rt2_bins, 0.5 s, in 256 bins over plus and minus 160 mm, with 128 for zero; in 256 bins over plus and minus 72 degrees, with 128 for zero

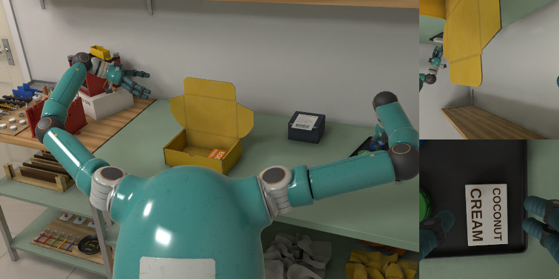R 475 -619 65, 26 -25 -93, -53 -84 8, 65, tips 0 -42 146, 12 41 146, -12 40 147. L 620 240 271, 22 -86 -46, 98 20 9, 126, tips 0 75 145, 12 -74 146, -12 -73 146. Base. Camera -953 -219 942, 86 13 -49, 11 -99 -7

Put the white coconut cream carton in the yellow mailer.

0 129 128 99 128 128 130 121 128 128 128 128 128 128 128 128 128 128 128 128 128 128 128 0 128 128 128 128 128 128 128 128 128 128 128 128
